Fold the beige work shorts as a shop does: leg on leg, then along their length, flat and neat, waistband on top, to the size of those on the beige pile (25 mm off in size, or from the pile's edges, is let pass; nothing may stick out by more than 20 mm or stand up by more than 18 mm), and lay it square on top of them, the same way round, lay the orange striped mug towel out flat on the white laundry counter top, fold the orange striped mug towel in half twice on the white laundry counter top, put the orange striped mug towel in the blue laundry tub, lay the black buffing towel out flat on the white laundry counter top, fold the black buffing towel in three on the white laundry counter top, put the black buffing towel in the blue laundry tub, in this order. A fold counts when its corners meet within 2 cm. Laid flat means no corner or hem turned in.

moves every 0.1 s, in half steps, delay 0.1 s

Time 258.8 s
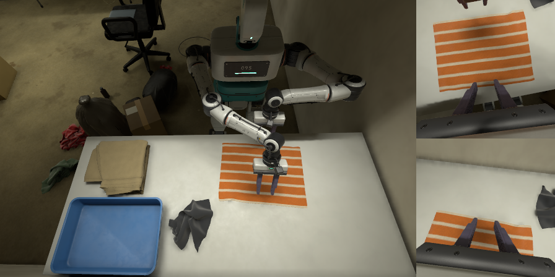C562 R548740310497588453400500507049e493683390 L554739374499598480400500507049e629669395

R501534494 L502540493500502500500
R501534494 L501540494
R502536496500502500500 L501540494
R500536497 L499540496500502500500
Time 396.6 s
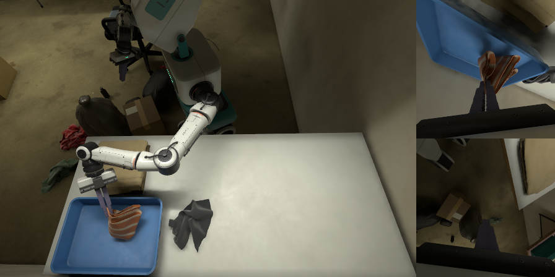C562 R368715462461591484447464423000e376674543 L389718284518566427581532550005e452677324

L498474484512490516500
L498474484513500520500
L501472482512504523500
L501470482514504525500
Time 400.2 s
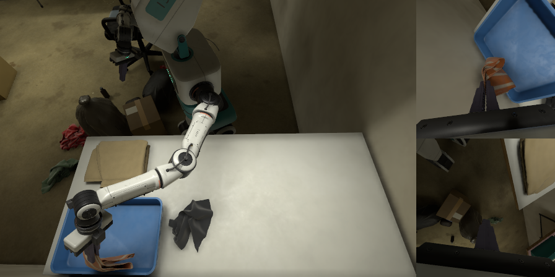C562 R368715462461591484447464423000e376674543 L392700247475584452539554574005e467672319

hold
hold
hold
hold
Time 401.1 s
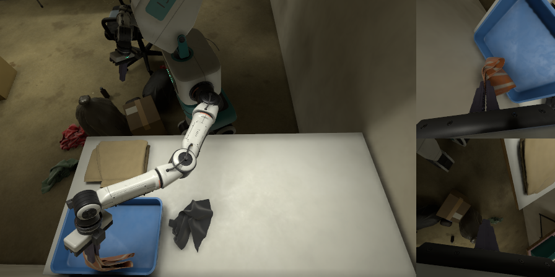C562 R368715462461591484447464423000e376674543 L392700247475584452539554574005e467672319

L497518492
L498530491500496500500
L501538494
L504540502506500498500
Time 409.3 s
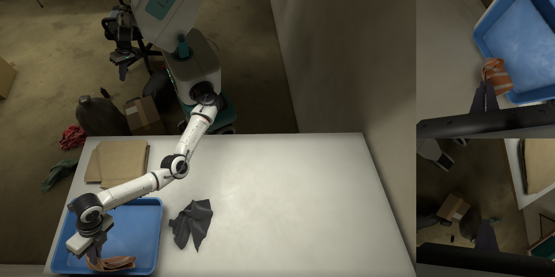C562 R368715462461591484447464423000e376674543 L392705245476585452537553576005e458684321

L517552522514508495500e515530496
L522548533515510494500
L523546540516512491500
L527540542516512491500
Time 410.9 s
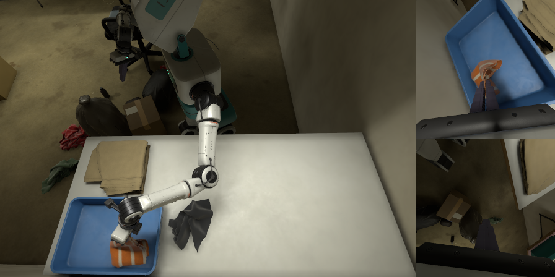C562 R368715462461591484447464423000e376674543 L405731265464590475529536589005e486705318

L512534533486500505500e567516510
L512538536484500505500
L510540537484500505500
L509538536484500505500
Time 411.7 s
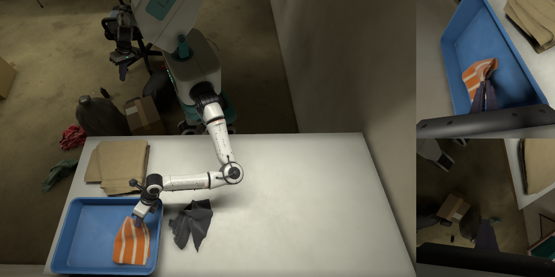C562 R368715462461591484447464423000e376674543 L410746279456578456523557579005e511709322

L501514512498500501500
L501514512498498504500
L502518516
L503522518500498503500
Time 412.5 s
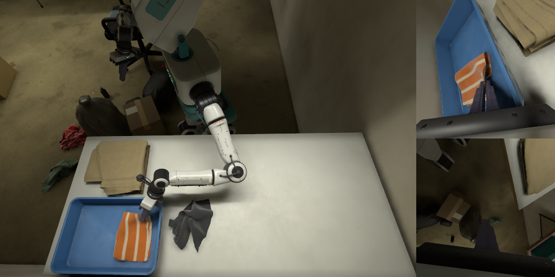C562 R368715462461591484447464423000e376674543 L411754286454577455519558579005e515716327

L500512510507498502500
L500506507506498501500
hold
hold
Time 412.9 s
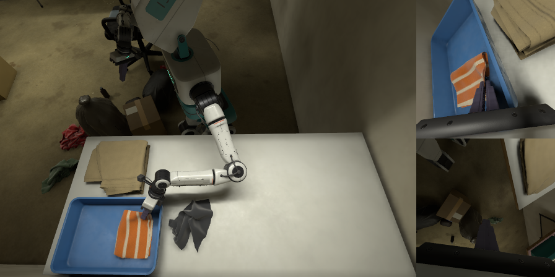C562 R368715462461591484447464423000e376674543 L411756288453578459517554583005e515718328

L501506502503500500500
L501508504506498501500
L500510507509498498500
L502512509512500499500
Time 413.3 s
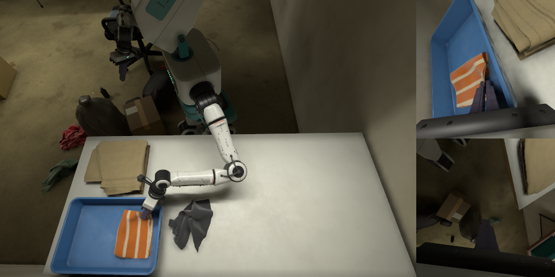C562 R368715462461591484447464423000e376674543 L411756288453578460516553584005e515718328

L502514509514500499500
L502518509514498499500
L502518509513498498500
L503520510510500497500
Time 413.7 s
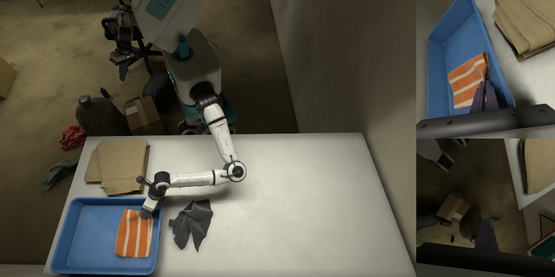C562 R368715462461591484447464423000e376674543 L411757289452580465515547587005e515719328

L503520508508500497500
hold
hold
L506514501500502493500
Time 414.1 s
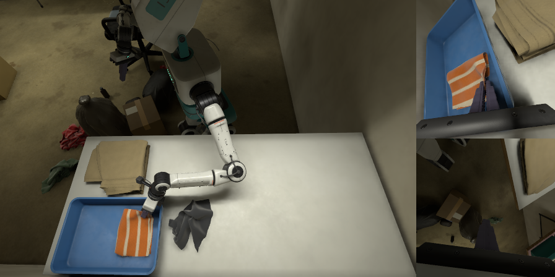C562 R368715462461591484447464423000e376674543 L410757290452581466514545588005e514719328

L505510496494504489510
L504510495496504491507
L504508492499502496515
L501506492
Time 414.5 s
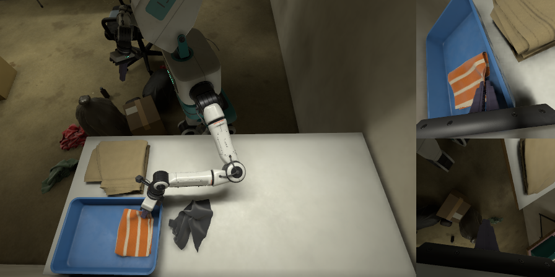C562 R368715462461591484447464423000e376674543 L411757289455581464518548586009e514717327

L498496491
hold
L502496499
L505492504e506490498
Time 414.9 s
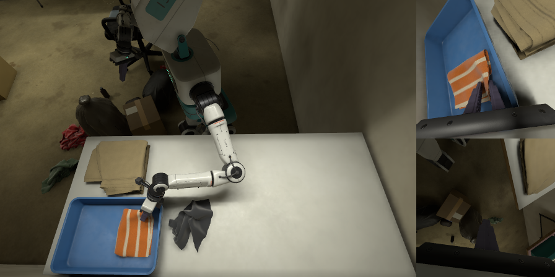C562 R368715462461591484447464423000e376674543 L411757288455582464518547586020e513717326

L509486508
L515478514
L519472516
L521472514
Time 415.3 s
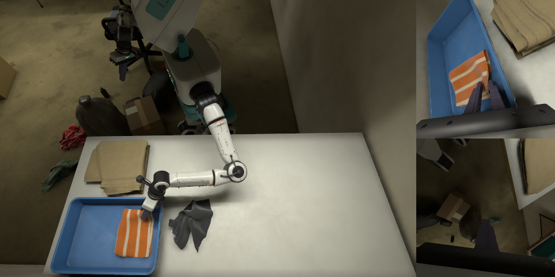C562 R368715462461591484447464423000e376674543 L413754289455582464518548586020e515715327

L517472512
L511474512
L509476508502500499500
L505478504501504494500
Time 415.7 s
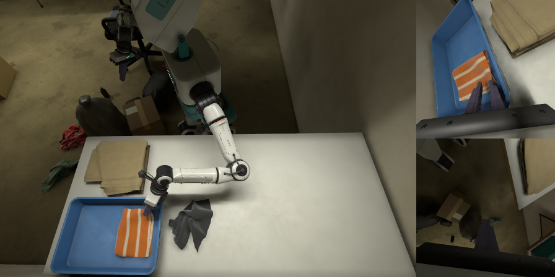C562 R368715462461591484447464423000e376674543 L416749292455582464518548586020e518715328

L501480502502510489500
L501480502502516486500
L501482502502518486500
L498482501504518485500
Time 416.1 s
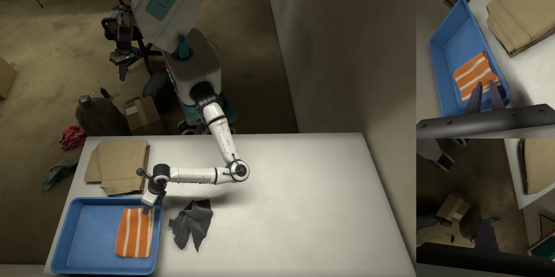C562 R368715462461591484447464423000e376674543 L417743293458585468528545585020e516709324

L498482501502518483500e489420476
L498484501501518484500
L499486498502518486500
L498486497503516488500e486344498
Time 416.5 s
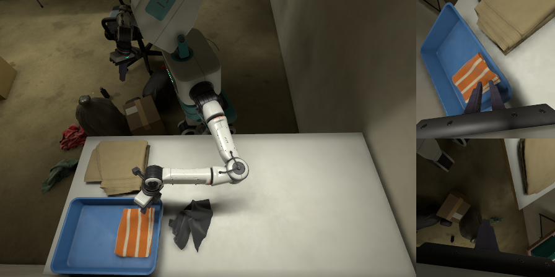C562 R368715462461591484447464423000e376674543 L417740293464590474543540581020e514693319

L495484496502516486500e468374504
L489486498504518485500
L485486494504518485500
L487486492504520485500
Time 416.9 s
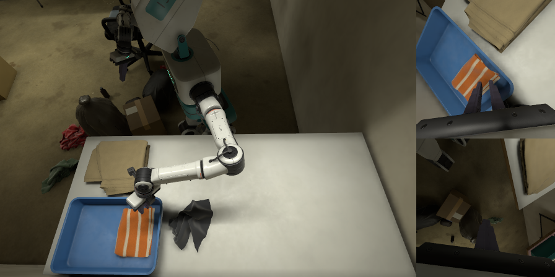C562 R368715462461591484447464423000e376674543 L416736293473594480559532574020e508665320

L484488492502520486500
L486490491500516487500
L487494492500512490500
L491496494501508494500
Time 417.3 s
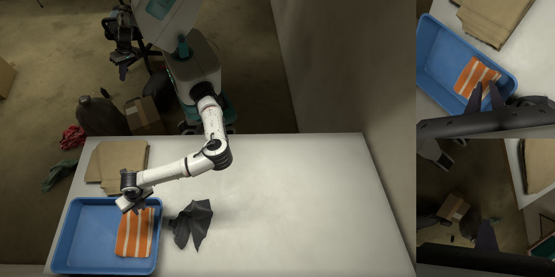C562 R368715462461591484447464423000e376674543 L413734291482597485572523566020e496656321

hold
hold
L501498502
L508494507
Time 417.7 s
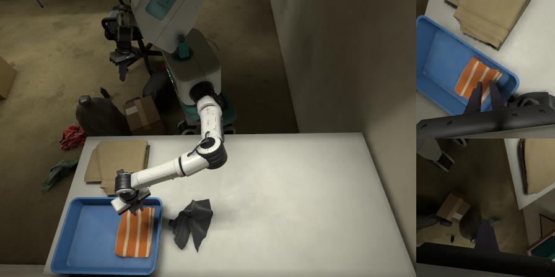C562 R368715462461591484447464423000e376674543 L412733290484598486575521563020e493654321

L517488512
L528480517498498501500
L534476522497498500503
L538474527497500500500
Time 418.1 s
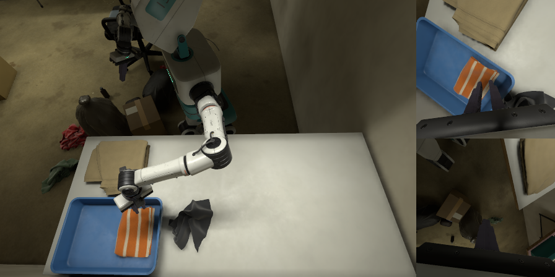C562 R368715462461591484447464423000e376674543 L415730293483598486574522564020e499655321

L538472527498500501504
L536472525
L536474525499500498500e537534500
L530480520
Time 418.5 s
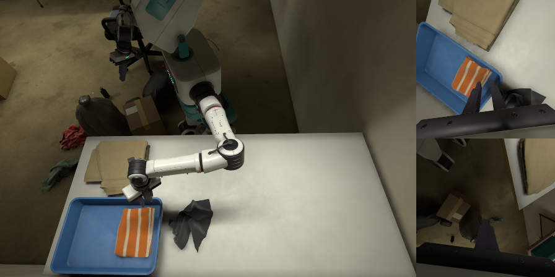C562 R368715462461591484447464423000e376674543 L423724298482597484574524563024e509660322

L521486514
L512494509
L505500504500500500500
hold
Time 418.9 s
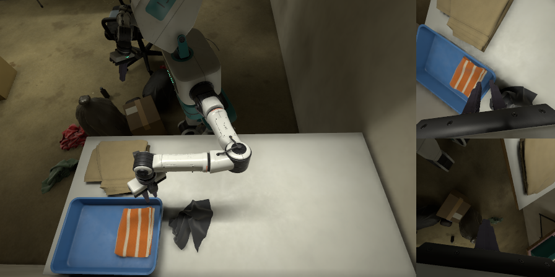C562 R368715462461591484447464423000e376674543 L428721302483597483574524563024e514665321

hold
hold
B499500504
B497500512
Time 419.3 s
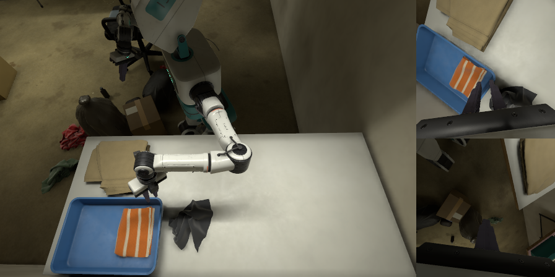C562 R368715462461591484447464423000e376674543 L428721302482597483574524563024e514666321

B496500521
L502498499 B495500529
L502500499 B493500537
R500500497 B492500545
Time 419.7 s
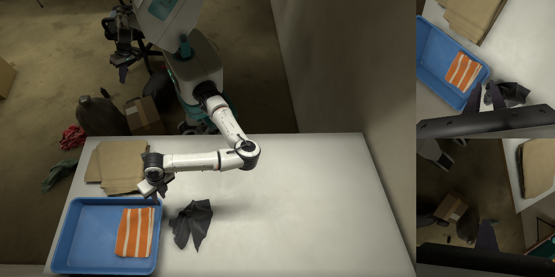C562 R369715456462591482451464420000e372674537 L439721300483597482570524567024e523666324

L503500500 B491499552
L502500499500498500500 B489499558
B488499563
B488499568
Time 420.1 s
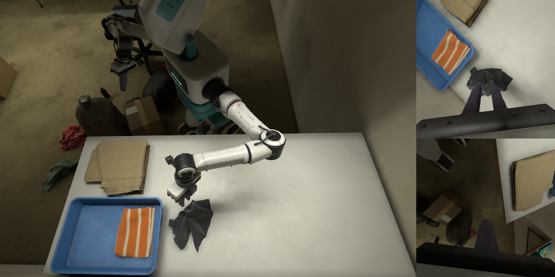C562 R374715441466591476464464414000e364674521 L467721297486597480558524578024e547667335

B487499573
B486499576
B486499578
B486499580
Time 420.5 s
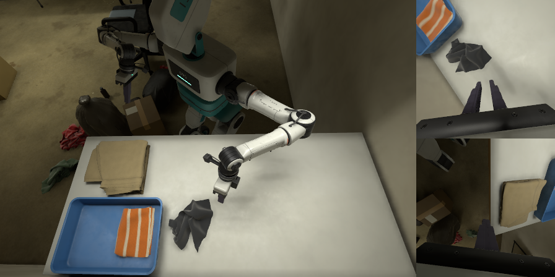C562 R382715423471591470482464409000e357674497 L501721301490597477542524588024e576667356

L501500502 B486499581
B485499580
B486499578
R500500500 B486499576
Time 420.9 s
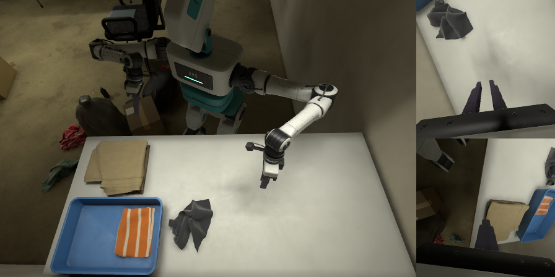C562 R400715402480591463508464407000e355674469 L549721317497597476516525596024e603667387

B487499574
L500500500 B488499570
B488500565
B489500559
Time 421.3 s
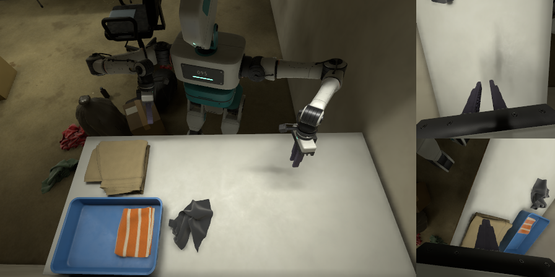C562 R419715389489591460529464411000e360674444 L583721340502597475494525597024e620667420

L500500500 B490500553
R498500501 B492499546
B493499539
B495500531
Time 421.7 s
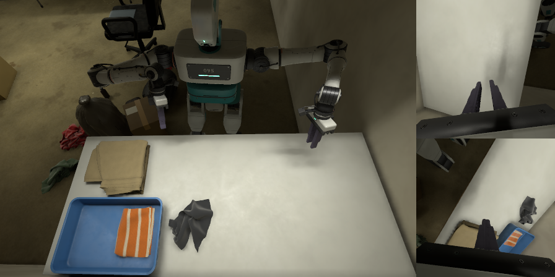C562 R435715382496591458543464417000e367674426 L604721361507597476478525594024e627667447

L499500498 B496500523
B497500514
R497500500 B499500506
hold
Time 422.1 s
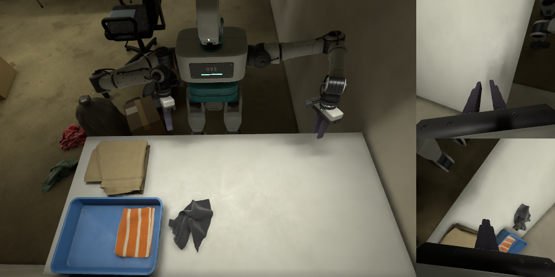C562 R442715380499591458549464421000e371674419 L612721372508597477471524592024e629666458

L499500498
hold
hold
L500500500500502500500
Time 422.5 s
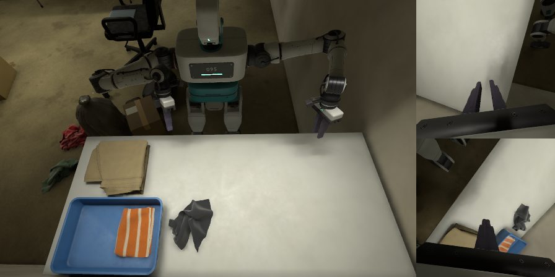C562 R442715380499591458549464421000e371674419 L612721372509597477470524592024e628666458

hold
hold
R504502489 L498504494496506501500
R509506476500502497500 L496506488493510500500
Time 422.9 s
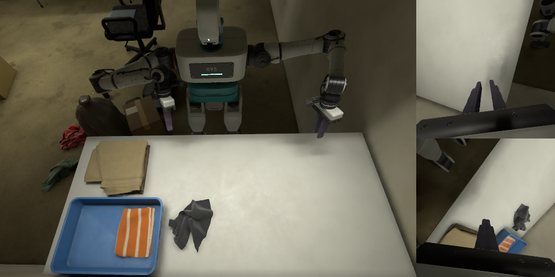C562 R442715380499591458549464421000e371674419 L612721372509597477471524593024e628666458

R513510468 L495510486490514500500
R512510463500502497500 L492512486488518501500e509552508
R514510459500502497500 L487512482487520500503e504520515
R518512454499504496500 L482514483486522501500
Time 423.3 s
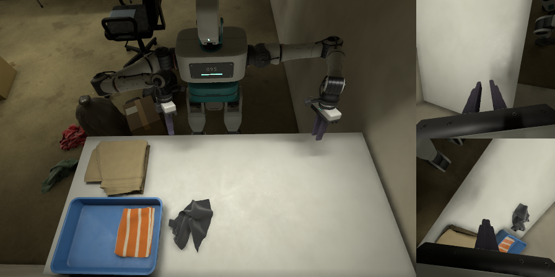C562 R444717373500591459548463420000e373675416 L611723369505595469481531593024e630675460

R520516450499504496500 L479516486484524502500
R520516450499504496500 L478516487484524502500
R520516450501502494500 L476518488483526500500
R520516450501502494500 L476518491481526502500
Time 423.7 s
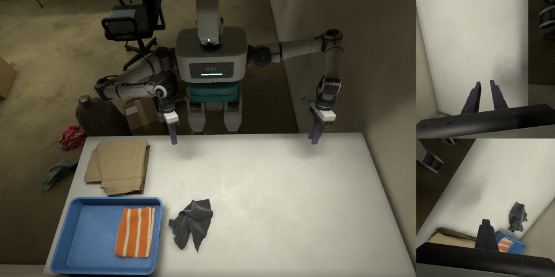C562 R448720363502591459544462419000e377678411 L607726366498591458498542591027e629669466

R522516449499504496500 L472516493482524503500
R523516450499504496500 L469516496484524502503
R522518449499504496500 L468520494483526500500
R520518450499504496500 L466520495483526500500
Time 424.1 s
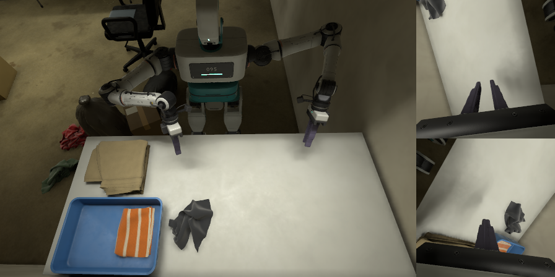C562 R453724351504592460541462417000e382680406 L600730364488585448514553583027e628665471

R521518452499502496500 L466520498484524502500
R521518452499502496500e522506483 L464518499484524505500
R521518452499504496500e527500482 L462520509483524508500
R521518452499504496500e528506481 L458520527482522509500
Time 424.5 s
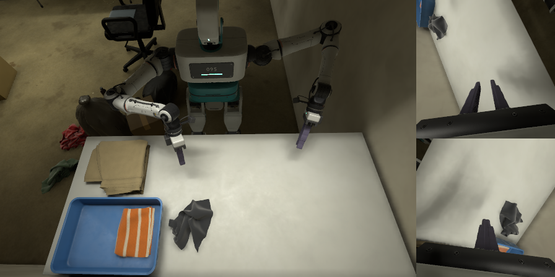C562 R457728340506592460538461416000e388682401 L593735363476577441528564572030e628665474

R523516450499504496500 L452518546481520512503
R523518450499504496500 L449518563480520513500
R524522449499504496500 L446524575481520512500
R528518447 L444524582481520512500
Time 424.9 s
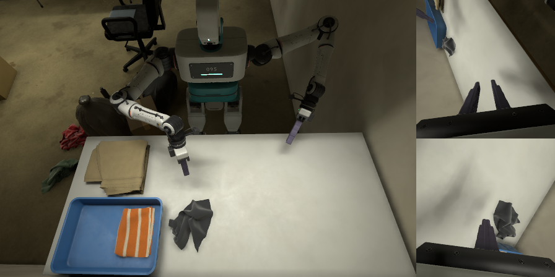C562 R462732329508592461534461415000e395684396 L583739373460565436532576556033e626665483

R527518445499504498500 L441524584481522512503
R527520445499504496500 L436524578481522512500e467576580
R527520445499504496500 L437526569482518513500e462578573
R526522448499504498500 L440528557481510514500
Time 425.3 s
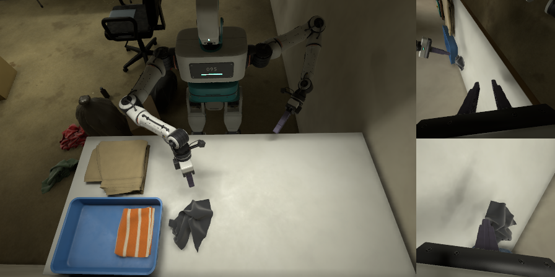C562 R468737317509592461530460413000e406686392 L570744391445551434532586539036e620679502

R524520455499504498500 L445526546480504517504
R518518467498504497500 L454522535484500515500e455556544
R512514476 L463518528488500511500e470534523
R510514480499502498500 L465516524490500510500e500500497
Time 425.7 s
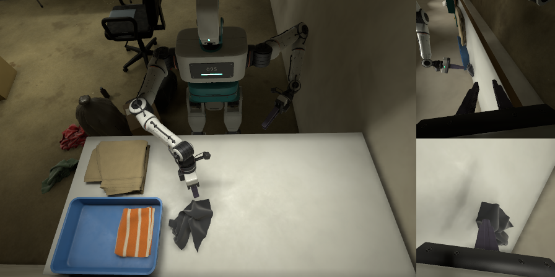C562 R472741308509592461527460413000e416687389 L559749400438535430523594526040e609695516

R508512484 L478514517493500508500e524476479
L493510508e530472473
Le528472474
L498500501e524476472
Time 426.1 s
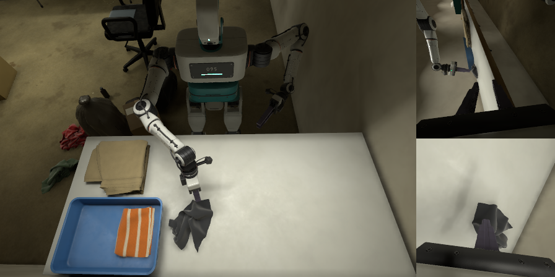C562 R474744304510591460526459412000e420688388 L553752404436526427517597520040e611692514

Le521478474
Le518482477
Le518482474
Le519478476
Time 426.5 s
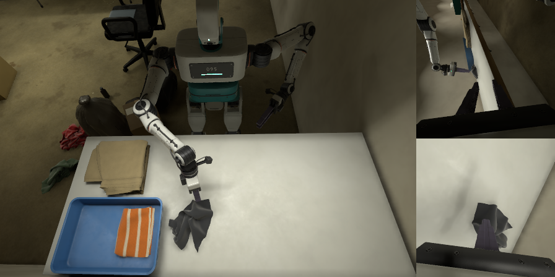C562 R474744304510591460526459413000e419688388 L553752405436526428517597520040e616687508

Le518482474
Re502498499 Le515482474
Le516482471
Le514484472
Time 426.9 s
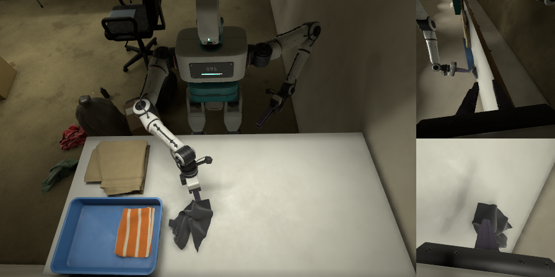C562 R474743304510591460526459413000e419688388 L553752404436526428517597520040e620683503

Le516480468
Le515482466
Le513484468
Le514482465
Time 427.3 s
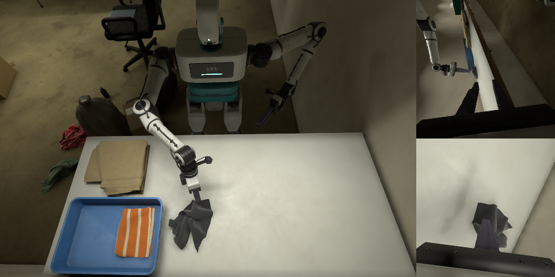C562 R474743304510591460526459413000e419688388 L553752404436526428517597520040e623678496

Le512484463
Le511484464
Le510486463
Le509486466
